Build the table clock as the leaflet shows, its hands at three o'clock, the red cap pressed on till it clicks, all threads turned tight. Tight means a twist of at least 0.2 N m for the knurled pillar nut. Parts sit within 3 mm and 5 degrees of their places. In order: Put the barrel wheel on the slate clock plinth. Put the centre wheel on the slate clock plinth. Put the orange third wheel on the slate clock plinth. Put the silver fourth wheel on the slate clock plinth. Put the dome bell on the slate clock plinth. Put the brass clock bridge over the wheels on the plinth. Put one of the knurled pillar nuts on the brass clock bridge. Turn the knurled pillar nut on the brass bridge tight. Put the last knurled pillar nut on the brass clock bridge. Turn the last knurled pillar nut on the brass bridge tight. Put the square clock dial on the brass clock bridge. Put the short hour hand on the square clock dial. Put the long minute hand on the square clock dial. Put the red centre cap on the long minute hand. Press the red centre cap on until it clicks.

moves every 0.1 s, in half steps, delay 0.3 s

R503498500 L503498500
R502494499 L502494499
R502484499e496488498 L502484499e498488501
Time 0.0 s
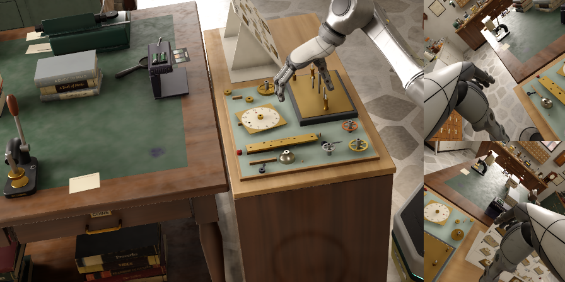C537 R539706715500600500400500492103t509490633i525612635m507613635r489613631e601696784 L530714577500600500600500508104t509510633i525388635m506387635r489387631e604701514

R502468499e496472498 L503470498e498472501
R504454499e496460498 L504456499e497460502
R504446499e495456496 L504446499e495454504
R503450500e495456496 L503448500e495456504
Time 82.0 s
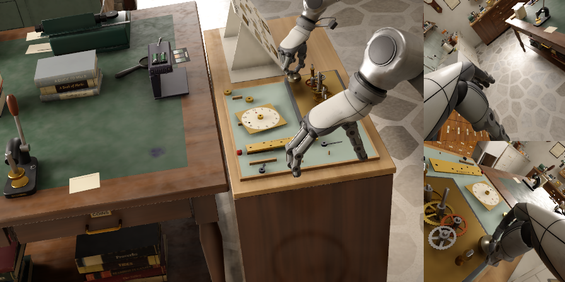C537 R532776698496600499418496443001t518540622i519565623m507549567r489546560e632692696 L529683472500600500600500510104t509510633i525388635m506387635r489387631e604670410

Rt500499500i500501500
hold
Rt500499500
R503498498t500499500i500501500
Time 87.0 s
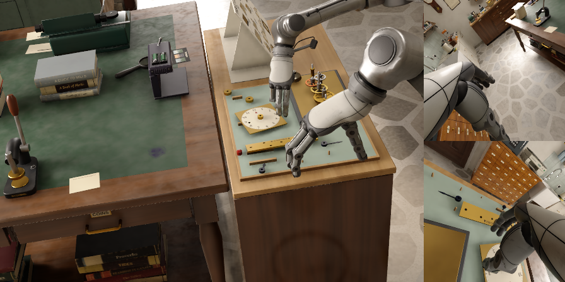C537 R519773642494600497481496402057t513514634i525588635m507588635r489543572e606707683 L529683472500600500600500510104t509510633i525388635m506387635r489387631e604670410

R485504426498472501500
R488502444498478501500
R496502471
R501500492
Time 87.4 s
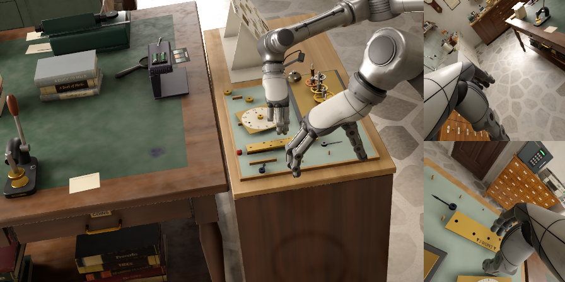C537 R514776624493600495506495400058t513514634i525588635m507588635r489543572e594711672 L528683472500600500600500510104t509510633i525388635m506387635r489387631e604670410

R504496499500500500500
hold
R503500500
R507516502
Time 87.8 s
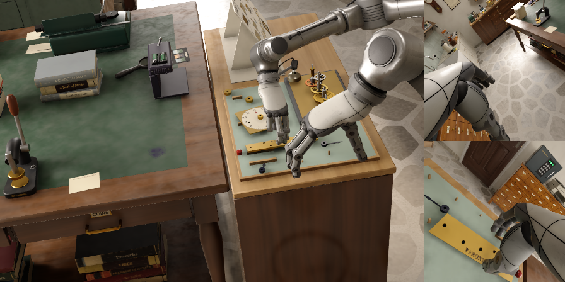C537 R513776618493600494513495401058t513514634i525588635m507588635r489543572e592712670 L529683472500600500600500510104t509510633i525388635m506387635r489387631e605670410

R512530506
R511532504
R506524501
R505516496
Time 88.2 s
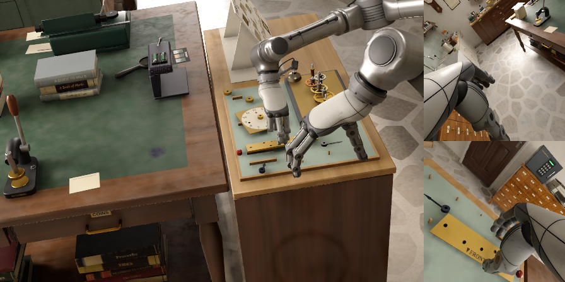C537 R514779619494600494514495401058t513514634i525588635m507588635r489543572e593714669 L529683472500600500600500510104t509510633i525388635m506387635r489387631e604670410

R504508492
R503502488
R505498486
R505498486
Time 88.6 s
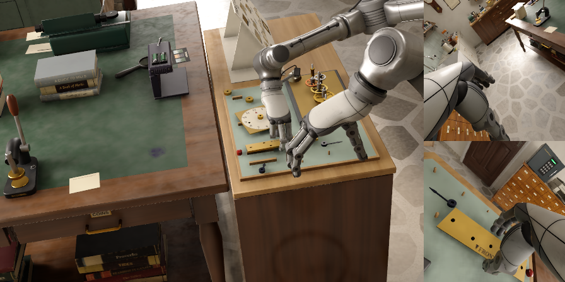C537 R515784619494600494514495401058t513514634i525588635m507588635r489543572e593716669 L529683472500600500600500510104t509510633i525388635m506387635r489387631e604670410

R505498486
R503498488501498502500
R501498492503500500500
R502500499506500501500t501504500
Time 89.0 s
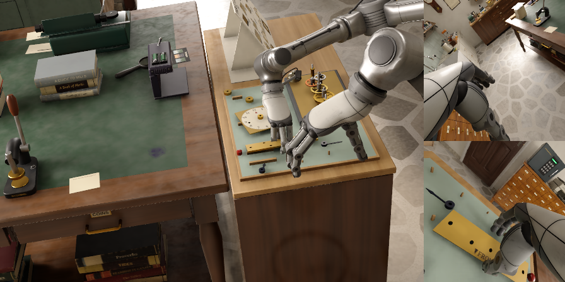C537 R515784616493600494513495401061t512511634i525588635m507588635r489543572e593717668 L529683472500600500600500510104t509510633i525388635m506387635r489387631e604670410

R502500506507500502500
R501498504506500501500t501504500
hold
R503498500
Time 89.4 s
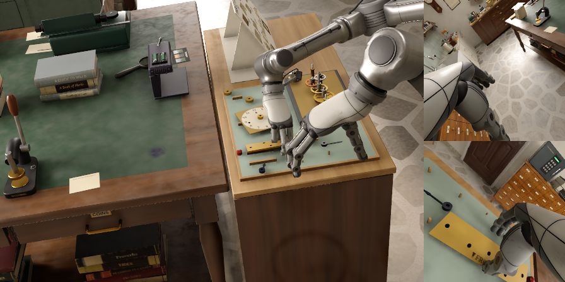C537 R515784615493600498514499401059t512512634i525588635m507588635r489543572e593716668 L529683472500600500600500510104t509510633i525388635m506387635r489387631e604670410

hold
hold
Rt500501501
R501496502498500501500
R501492504496500501500
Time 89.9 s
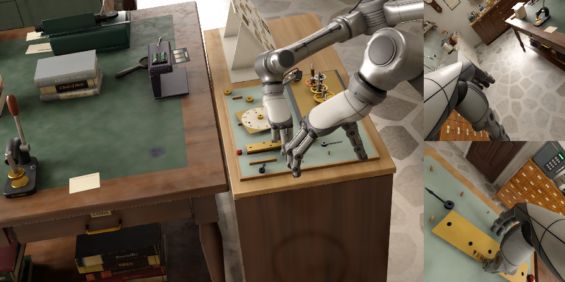C537 R515784616493600500514501401057t513515634i525588635m507588635r489543572e593716668 L529683472500600500600500510104t509510633i525388635m506387635r489387631e604670410

R502492509493500498500t500499500
R502494516490500497500
R500496517490500500500
R501500512493500500500
R501506504
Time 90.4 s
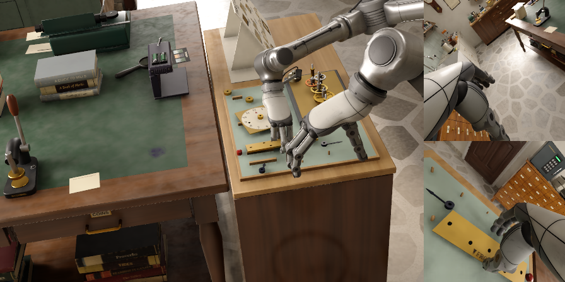C537 R515783617493600496514497401056t513515635i525588635m507588635r489543572e593716669 L529683472500600500600500510104t509510633i525388635m506387635r489387631e604670410

R500508500
R502506499500500500500
hold
Rt500499499
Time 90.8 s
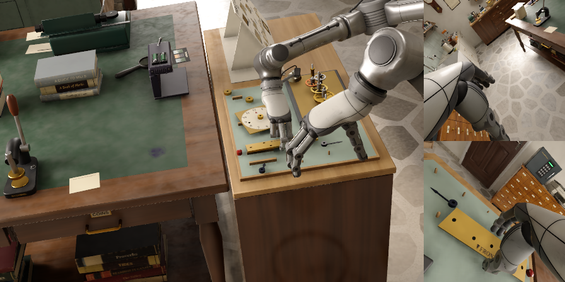C537 R515784619493599491514492401057t513514634i525588635m507588635r489543572e593717668 L529683472500600500600500510104t509510633i525388635m506387635r489387631e604670410

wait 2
R502502496
R504500492
R503500490t500500501
R503500490
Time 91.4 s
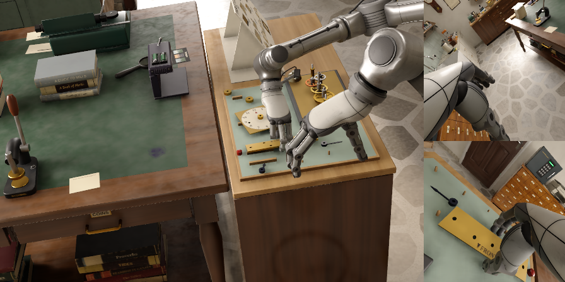C537 R515785619493599491514492401058t513514633i525588635m507588635r489543572e593717668 L529683472500600500600500510104t509510633i525388635m506387635r489387631e604670410

R503500490t500503501
R503502490t501504500
R503502490t501506500
R504502489t501507500
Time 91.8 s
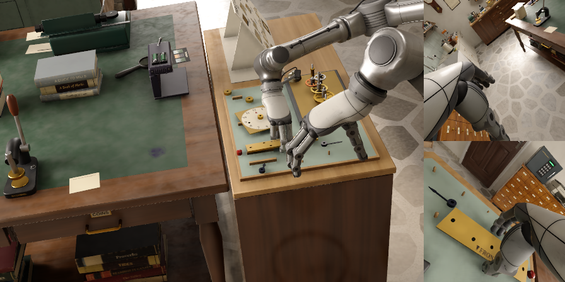C537 R515784618493599492514493401062t512510634i525588635m507588635r489543572e593717668 L529683472500600500600500510104t509510633i525388635m506387635r489387631e604670410

Rt501508500
Rt501509500
hold
Rt502510500
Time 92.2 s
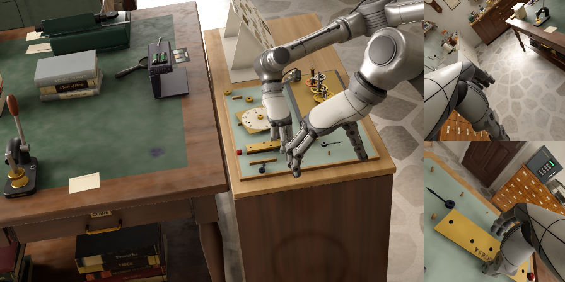C537 R515784617493599492514493401062t512509634i525588635m507588635r489543572e593717668 L529683472500600500600500510104t509510633i525388635m506387635r489387631e604670410

R504502495t502510499
R503502490t502511499
R504500485t502511499e492500493
R505500484e494500495
R505500484t502510500
hold
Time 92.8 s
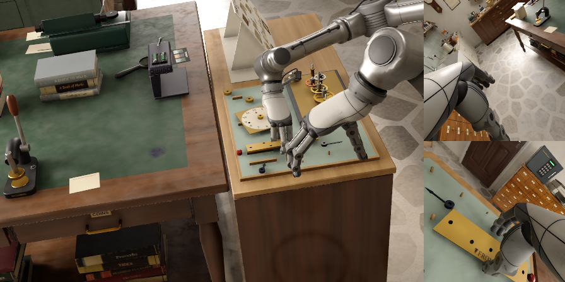C537 R515785616493599492514493401059t512512634i525588635m507588635r489543572e593717668 L529683472500600500600500510104t509510633i525388635m506387635r489387631e604670410

hold
hold
R504502489
R505502486
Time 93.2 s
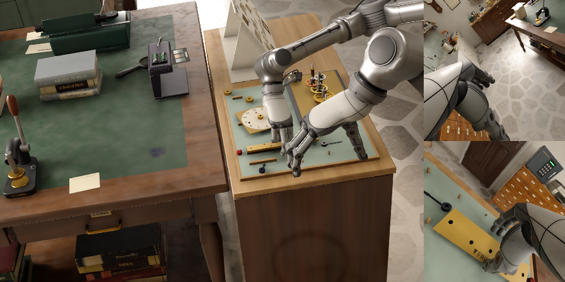C537 R515784614493599492514493401057t513515634i525588635m507588635r489543572e593717668 L529683472500600500600500510104t509510633i525388635m506387635r489387631e604670410

R505502484t501508500
R505504484
R505504486
hold
R504500495
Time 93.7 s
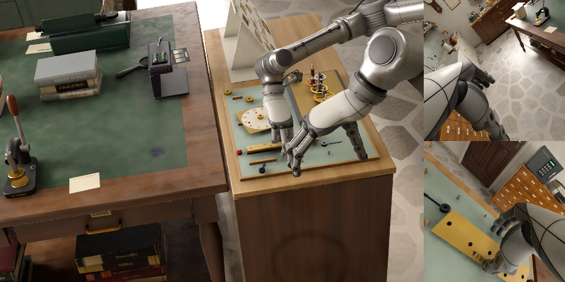C537 R516784613493599492514493401059t512512634i525588635m507588635r489543572e593717668 L529683472500600500600500510104t509510633i525388635m506387635r489387631e604670410

R503498498t502512499
R501498502502502499500t502512499
R501500504506504501500
R502500509508504501500
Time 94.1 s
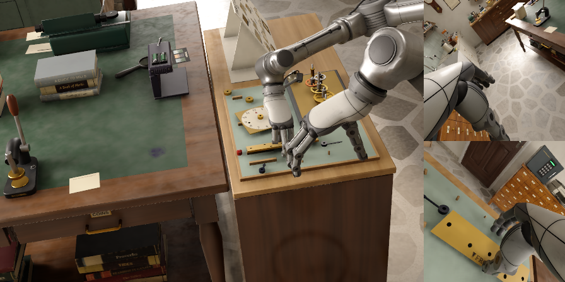C537 R516784613493599492514493401059t512512634i525588635m507588635r489543572e593717668 L529683472500600500600500510104t509510633i525388635m506387635r489387631e604670410

R503502510508504501500
Rt500502500
Rt500498500
Rt499496500
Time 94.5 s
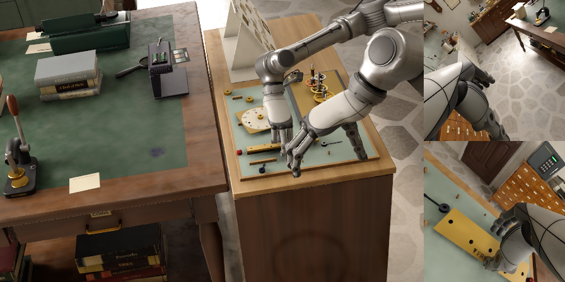C537 R515784614493600497511498401050t514521633i525588635m507588635r489543572e593716669 L529683472500600500600500510104t509510633i525388635m506387635r489387631e604670410

Rt499495501
Rt499495501
Rt499495500
R503498500
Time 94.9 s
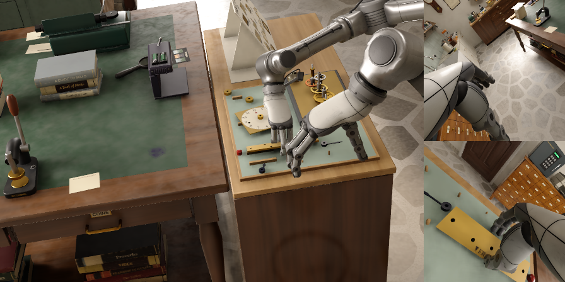C537 R515784615492600498510499401051t514520633i525588635m507588635r489543572e593716669 L529683472500600500600500510104t509510633i525388635m506387635r489387631e604670410

hold
R501498502t500499500
hold
hold
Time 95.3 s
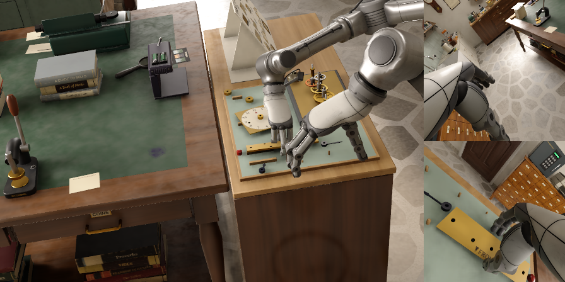C537 R515784615492600498510499401057t513514634i525588635m507588635r489543572e594716669 L529683472500600500600500510104t509510633i525388635m506387635r489387631e604670410

hold
R502498503503504500500
R502498506503506500500
R502498506500506500500
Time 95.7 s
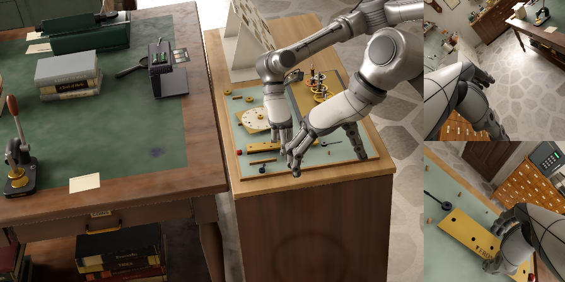C537 R515784615492600498510499401058t513514634i525588635m507588635r489543572e593716669 L529683472500600500600500510104t509510633i525388635m506387635r489387631e604670410

R501498504500506500500
hold
hold
R503496500
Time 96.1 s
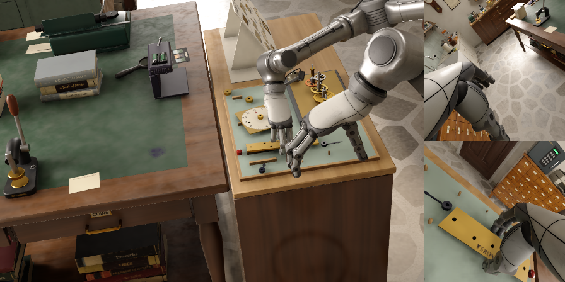C537 R515784617493600499506500400058t513514634i525588635m507588635r489543572e594716670 L529683472500600500600500510104t509510633i525388635m506387635r489387631e604670410

hold
hold
hold
R502498496496498501500
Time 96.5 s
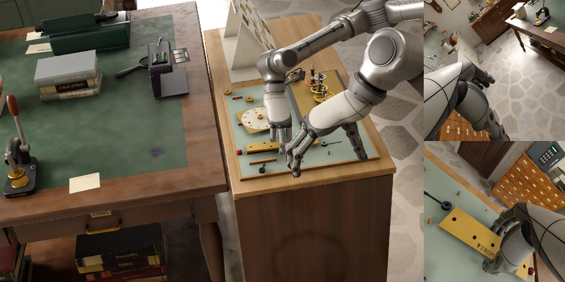C537 R515784617493600500505500400058t513514634i525588635m507588635r489543572e595715670 L529683472500600500600500510104t509510633i525388635m506387635r489387631e604670410

R501498492493498500500
R503498490494500499500
R503498490497500500500
R502498489
R502498489
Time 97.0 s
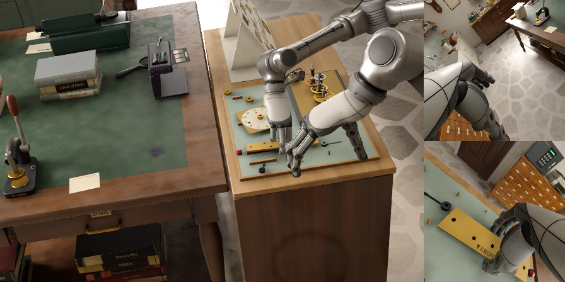C537 R515784616493600497506497400058t513514634i525588635m507588635r489543572e595716670 L529683472500600500600500510104t509510633i525388635m506387635r489387631e604670410

R504498492
R503498498
R502498503503500500500
R502498506
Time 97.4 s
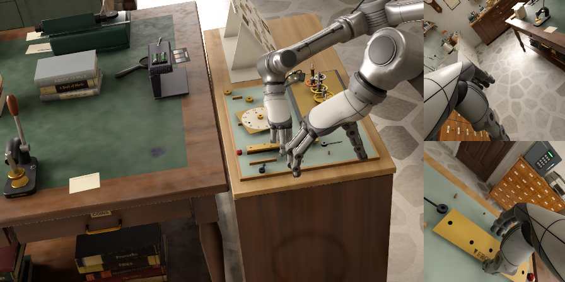C537 R515784614493600496506496400058t512513634i525588635m507588635r489543572e594717669 L529683472500600500600500510104t509510633i525388635m506387635r489387631e604670410

R502498509506500501500
R502500509506500501500
R501498504503500500500
hold
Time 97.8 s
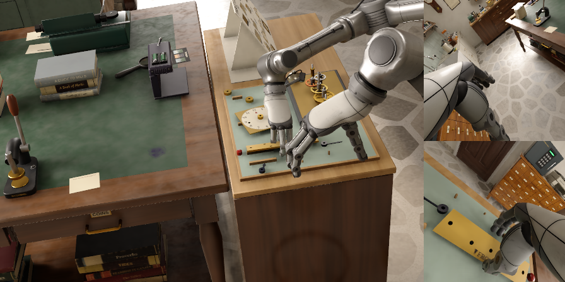C537 R515784615493600498506498400058t513513634i525588635m507588635r489543572e594716670 L529683472500600500600500510104t509510633i525388635m506387635r489387631e604670410

hold
hold
R502496503492500499500
R502496509485500496500t500502500i500498500m500498500
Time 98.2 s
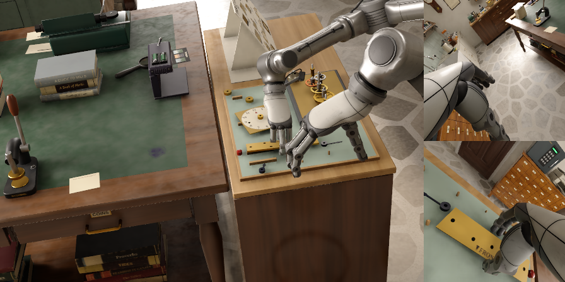C537 R515784616492600500506500400058t513513634i525588635m507588635r489543572e594716670 L529683472500600500600500510104t509510633i525388635m506387635r489387631e604670410

R500496510484500495500t500504500r500500499
R500496507484500495500t500508500i500496500m500496500r500500497
R502496506485500496500t500502500i500498500m500498500r500500499
R502496506488500497500t500503500i500498500m500498500
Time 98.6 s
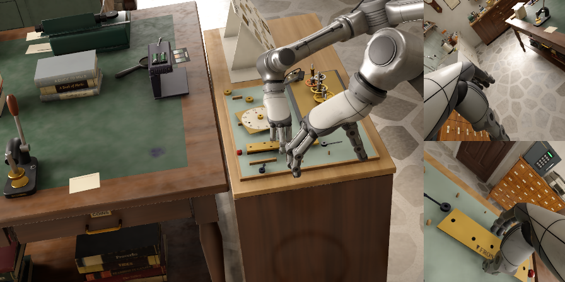C537 R515784617494600492506493400056t513514634i525587635m507587635r489543572e594717669 L529683472500600500600500510104t509510633i525388635m506387635r489387631e604670410

R502498503493500498500t500498500r500500502
R503498500
hold
Rt500501500i501499500m500499500
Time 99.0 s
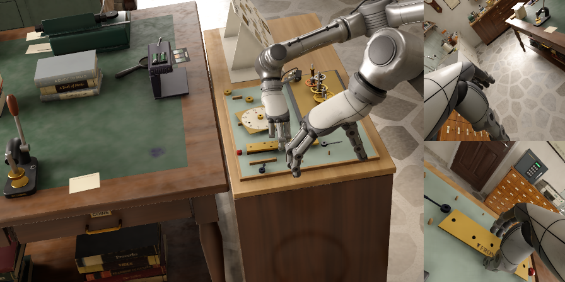C537 R515784618497598482506482402048t513519634i525584635m507584635r489543570e594719668 L529683472500600500600500510104t509510633i525388635m506387635r489387631e604670410

Rt501504500i501495500m500495500
Ri500495500
Rt501504500i499500500m500501500
Rt500502500i500499500m500499500
Rt500507499i500496499m500497499r500500498
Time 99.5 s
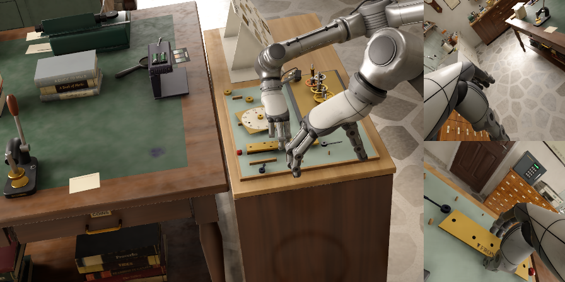C537 R515784618497598482506482402045t514520634i526581635m507581635r489543572e594719668 L529683472500600500600500510104t509510633i525388635m506387635r489387631e604670410

Rt501512498i500492499m500492498r500500497
Rt501513498r500500497
Rt500510498i499492499m500493499r500500497
Rt500511498m499493499r500500497
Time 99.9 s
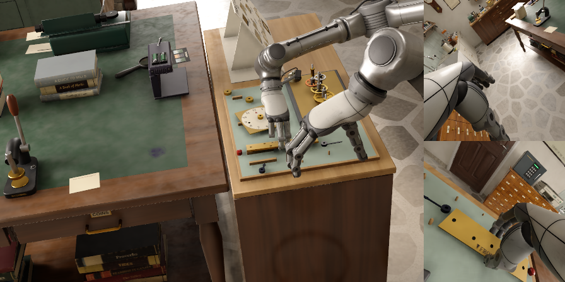C537 R515784618498598482506482402039t514524634i526580635m507580635r489544570e594719668 L529683472500600500600500510104t509510633i525388635m506387635r489387631e604670410

Rt500511498i499492499m499492499r500500497
Rt501512497r500500497
Rt501512497m500493498r500501497
Rt500509498i500494499m500495498
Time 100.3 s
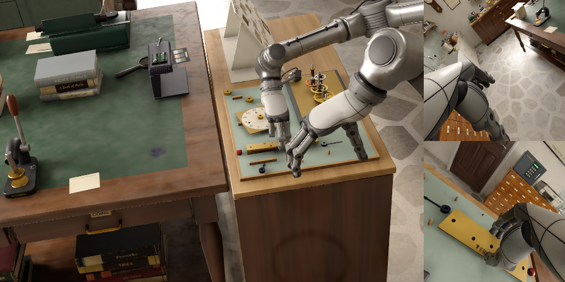C537 R515783618497598482506482402035t515527634i525578635m507578635r489544566e594719668 L529683472500600500600500510104t509510633i525388635m506387635r489387631e604670410

Rt500503500i500498500m500498500r500500501
Rt500499500i500501500m499500500r500499502
Rm500501500
Rt500498500i500501500
Ri500501500m500501500
Rt499495500i500503500m500503500
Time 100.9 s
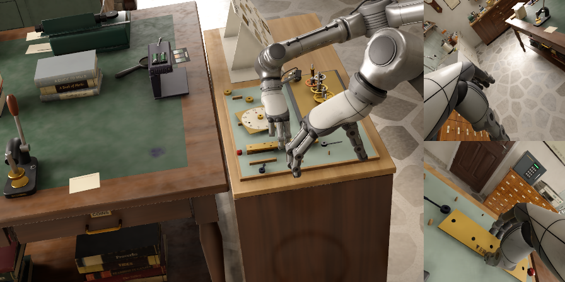C537 R515783618497598482506482402038t515526634i526580636m507580636r489543565e594719668 L529683472500600500600500510104t509510633i525388635m506387635r489387631e604670410

Rt498490500i500507500m500507500r500500502
Rt498487500r500500504
Rt499491500i500503500m500503500r500500505
hold
Rr500500502
R503496500
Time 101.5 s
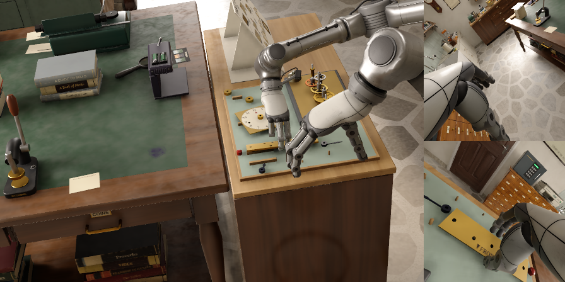C537 R515784618498598482506482402053t513517634i526587636m507586636r489543568e594719668 L529683472500600500600500510104t509510633i525388635m506387635r489387631e604670410

R500484503t500498501
R495472504504500499500t500501501e487478500
R484476512513500498500
R474484519522500496500t500502500
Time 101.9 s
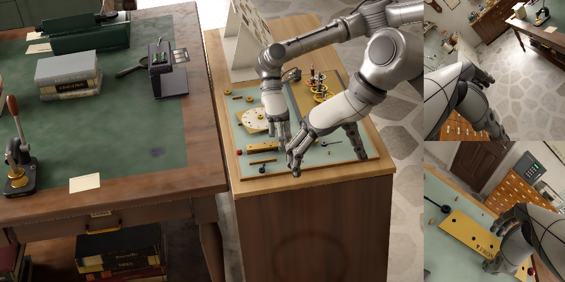C537 R515782618498598482506482402057t512513634i526587636m507586636r489543571e594718669 L528683472500600500600500510104t509510633i525388635m506387635r489387631e604670410

R474490519523500498500
R479492518519500499500
R490494510512500499500
hold
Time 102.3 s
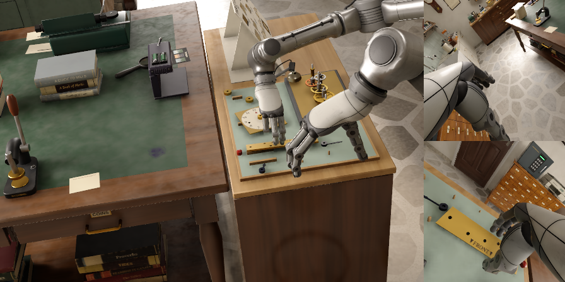C537 R510779622500600495506495400055t513515634i526587636m507586636r489543571e589712666 L528683472500600500600500510104t509510633i525388635m506387635r489387631e604670410

R502498499
hold
hold
R503504500
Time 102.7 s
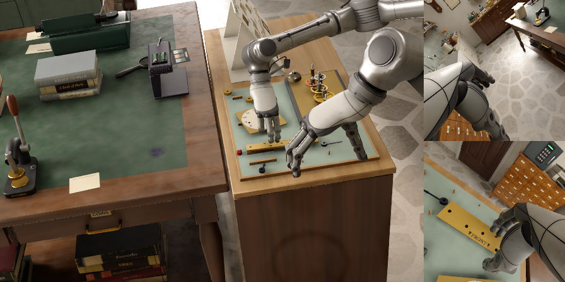C537 R508779624500600500506500400055t513515634i526587636m507586636r489543571e587711665 L529683472500600500600500510104t509510633i525388635m506387635r489387631e604670410

R504510502
R503512500
R503510498
R504506495
R503502490
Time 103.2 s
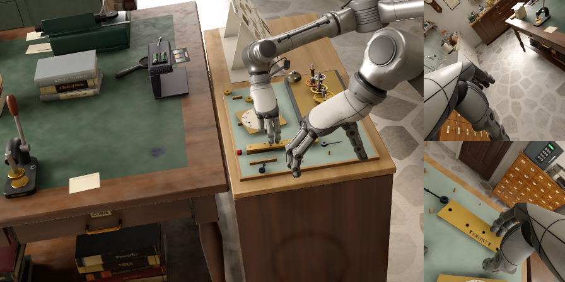C537 R508780624500600500506500400055t513515634i526587636m507586636r489543571e587712665 L529683472500600500600500510104t509510633i525388635m506387635r489387631e604670410

R503502488
R503502488
R503502488
R506502488m501504501
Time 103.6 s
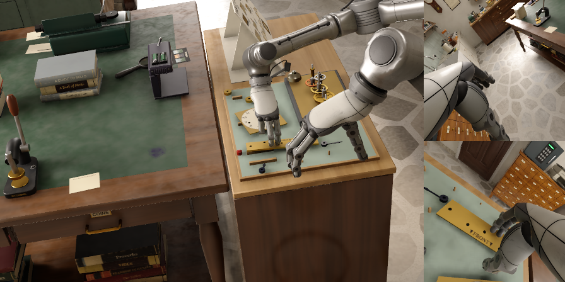C537 R508781623500600500506500400053t513515634i526585636m507584635r489543571e587713664 L529683472500600500600500510104t509510633i525388635m506387635r489387631e604670410

R504502492
Rm501505501
R503502498m500506501
hold
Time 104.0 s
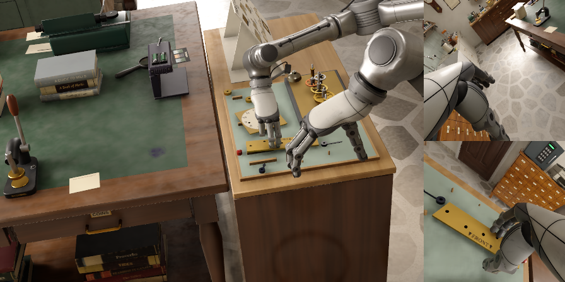C537 R509781621500600500506500400053t513515634i526586636m507583635r489543571e587713664 L529683472500600500600500510104t509510633i525388635m506387635r489387631e604670410

R504502499500500500500i500501499m500507501
R507504502493500500500
R511506504484500502500t500502500i500498500m500502501
R514506505481498501500t500507499i500497500m500497500
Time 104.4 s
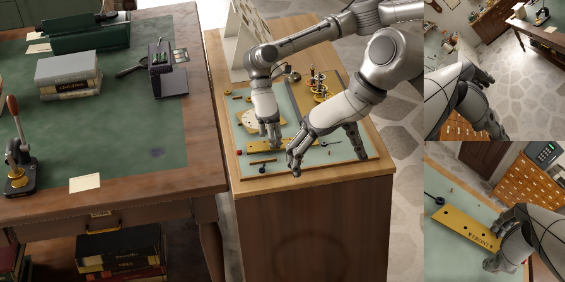C537 R509781620500600500505500400054t513515634i526586636m507584635r489543571e587713664 L529683472500600500600500510104t509510633i525388635m506387635r489387631e604670410

R514506502483498500500t501516498i499493500m500492499r500501497
R513506500484500502500t502528494i499487498m500486497r500500497
R513504500487500502500t502529492i499484497m500484496r500500497
R513502500490500503500t501523492i499485497m500485496r500500497
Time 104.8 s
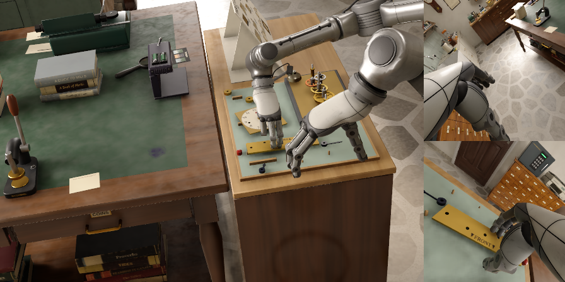C537 R510782621499599488506489401048t513519634i526584635m507585635r489543571e590716665 L529683472500600500600500510104t509510633i525388635m506387635r489387631e605670410

R513500498491500502500t497484504i501505502m500505503r500500503
R512500496491500502500t496481506i501508503m500508504
R512500496494500502500t497487505i501504502m500505503r500500503
R509498496497500502500t499493502i500502501m500503502r500500502
